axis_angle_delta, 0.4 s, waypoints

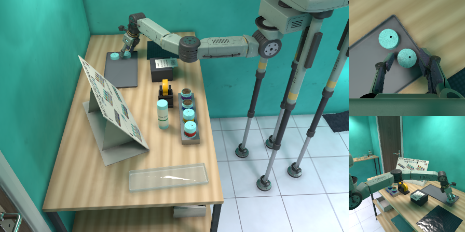R 790 -492 38, 26 -35 -90, -80 -61 0, 62. Base. Camera 1075 1052 1031, -25 -67 -70, -93 36 -2

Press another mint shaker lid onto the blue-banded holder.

position: 0.0 0.0 -0.3; rotation: 0.00 -0.07 -1.00 0.5; gripper: 3.7
base: 0.0 0.0 0.0
